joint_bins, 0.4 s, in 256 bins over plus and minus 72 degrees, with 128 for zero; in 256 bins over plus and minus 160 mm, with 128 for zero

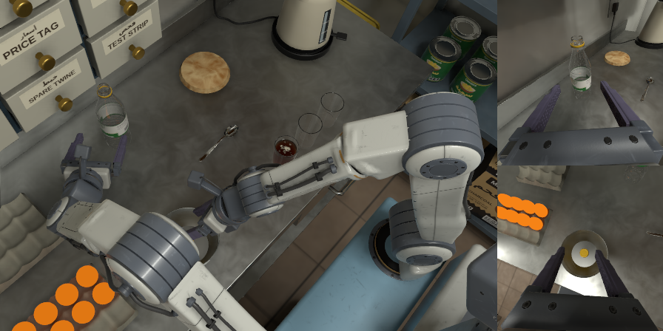R joints -38 13 132 -29 7 -126, 623 68 1017, 43 27 -87, 25 -95 -17, 60. L joints 6 44 97 102 48 42, 888 69 1034, 61 -67 -42, -74 -67 0, 80. Torso joints 731. Camera 364 294 1929, 26 -39 -88, -74 -67 8

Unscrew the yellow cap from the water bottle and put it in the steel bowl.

128 126 129 117 127 139 193 128 128 128 128 128 128 255 128
